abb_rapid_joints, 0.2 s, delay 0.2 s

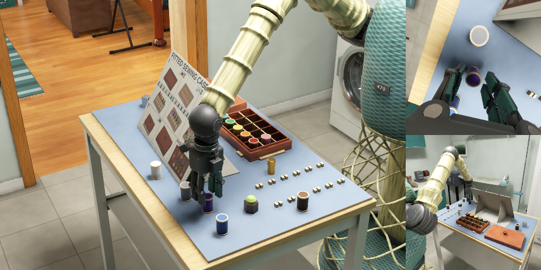R joints 127 -12 6 76 2 -50 100, 879 -29 71, 0 -1 -100, -100 -3 0, 46. Torso joints 605. Base. Camera 1631 1027 1032, -49 -70 -51, -81 59 -3
MoveAbsJ [126.8,-12.3,6.3,76.4,2.0,-49.6,100.4], vmax, fine, tool0;
g_MoveTo 46.1;
Set_torso [604.9];
Set_base [0.0,0.0,0.0];

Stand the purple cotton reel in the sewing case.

MoveAbsJ [126.2,-12.4,6.1,76.3,2.0,-49.1,100.3], vmax, fine, tool0;
